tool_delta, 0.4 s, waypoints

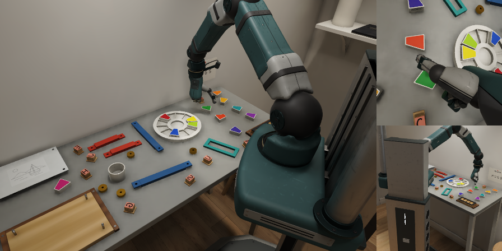R 71 630 1053, 18 80 57, -24 60 -76, 0, tips 92 65 79, 22 42 62, 5 40 64. Base. Camera 672, 2 60 80, 100 -3 0

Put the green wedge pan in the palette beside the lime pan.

R501498504500500501500t500500500i500500500 B500500500
